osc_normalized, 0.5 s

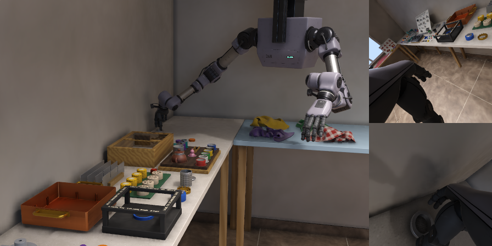R 186 -767 44, 0 0 -100, -55 -84 0, 73, tips 15 3 125, 25 91 125, 5 91 125, -11 40 66, -27 37 59. L 593 425 246, 0 0 -100, -100 0 0, 96, tips 15 12 123, 26 -105 124, 5 -106 125, -16 -106 122, -40 -102 103. Base. Camera 2155 1108 628, -75 -63 -20, -65 76 0

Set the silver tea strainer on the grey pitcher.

[0.009, 0.018, -0.120, 0.000, 0.000, 0.000, -0.08, 0.000, 0.072, 0.000, -0.007, -0.078, 0.000, 0.000, -0.076, 0.000, 0.000, 0.000, 0.000, 0.000, 0.000, 0.000, 0.000, 0.000, 0.000, 0.000, 0.000, 0.000, -1.00, 0.000, 0.000, 0.000, 0.000, 0.000, 0.000, 0.000, 0.000, 0.000, 0.000, 0.000, 0.000, 0.000, 0.000, 0.000, 0.000, 0.000, 0.000]
